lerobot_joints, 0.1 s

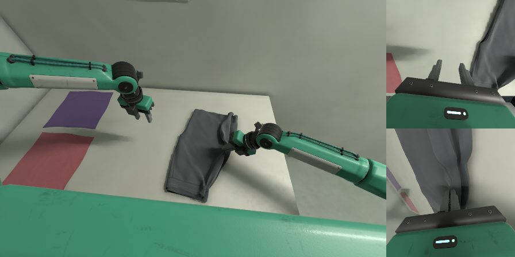R joints 44 50 -73 116 65 -49 74, 477 -103 856, 15 58 -80, -20 -78 -59, 2. L joints 102 52 -117 118 83 -69 56, 517 249 980, 9 0 -100, -18 -98 -2, 44. Torso joints 703. Base. Head 6 54. Camera 127 7 1484, 58 6 -82, 10 -100 0
{"right_j1.pos": 44.0, "right_j2.pos": 49.8, "right_j3.pos": -73.4, "right_j4.pos": 115.8, "right_j5.pos": 65.2, "right_j6.pos": -49.1, "right_j7.pos": 73.8, "right_grip.pos": 2, "left_j1.pos": 102.2, "left_j2.pos": 52.2, "left_j3.pos": -117.0, "left_j4.pos": 118.1, "left_j5.pos": 83.4, "left_j6.pos": -69.3, "left_j7.pos": 55.8, "left_grip.pos": 40, "t1.pos": 703.1, "forward.pos": 0.0, "left.pos": 0.0, "turn_left.pos": 0.0, "pan.pos": 5.7, "tilt.pos": 54.4}

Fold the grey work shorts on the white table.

{"right_j1.pos": 40.9, "right_j2.pos": 52.9, "right_j3.pos": -72.5, "right_j4.pos": 114.9, "right_j5.pos": 70.3, "right_j6.pos": -41.0, "right_j7.pos": 66.5, "right_grip.pos": 0, "left_j1.pos": 102.2, "left_j2.pos": 52.2, "left_j3.pos": -117.0, "left_j4.pos": 118.1, "left_j5.pos": 83.4, "left_j6.pos": -69.3, "left_j7.pos": 55.8, "left_grip.pos": 40, "t1.pos": 703.1, "forward.pos": 0.1, "left.pos": 0.0, "turn_left.pos": 0.0, "pan.pos": 5.7, "tilt.pos": 54.4}
